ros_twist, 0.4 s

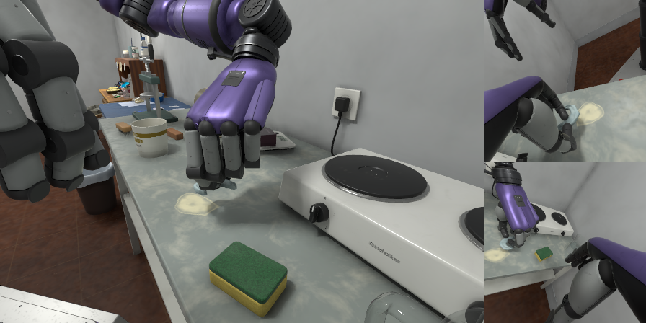R 653 -110 230, 0 0 -100, 100 0 0, 168, tips 26 -19 216, 37 182 218, 7 183 219, -22 184 213, -49 181 180. L 787 161 56, 2 0 -100, 26 97 1, 0, tips 29 -60 196, 32 -97 198, 11 -75 119, -17 -71 106, -37 -70 96. Camera 927 -271 306, -20 89 -40, 98 22 0

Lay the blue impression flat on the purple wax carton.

right_twist: {linear: {x: 0.000, y: 0.000, z: 0.000}, angular: {x: 0.00, y: 0.00, z: 0.00}}
right_gripper: {position: 0.168}
right_thumb: {thumb_x: 0.000, thumb_y: 0.000, thumb_z: 0.000}
right_index: {index_x: 0.000, index_y: 0.000, index_z: 0.000}
right_middle: {middle_x: 0.000, middle_y: 0.000, middle_z: 0.000}
right_ring: {ring_x: 0.000, ring_y: 0.000, ring_z: 0.000}
right_little: {little_x: 0.000, little_y: 0.000, little_z: 0.000}
left_twist: {linear: {x: 0.002, y: 0.033, z: 0.085}, angular: {x: 0.00, y: 0.00, z: 0.00}}
left_gripper: {position: 0.001}
left_thumb: {thumb_x: 0.000, thumb_y: 0.000, thumb_z: 0.000}
left_index: {index_x: 0.000, index_y: 0.000, index_z: 0.000}
left_middle: {middle_x: -0.001, middle_y: -0.003, middle_z: -0.014}
left_ring: {ring_x: -0.002, ring_y: -0.002, ring_z: -0.012}
left_little: {little_x: -0.004, little_y: -0.004, little_z: -0.014}
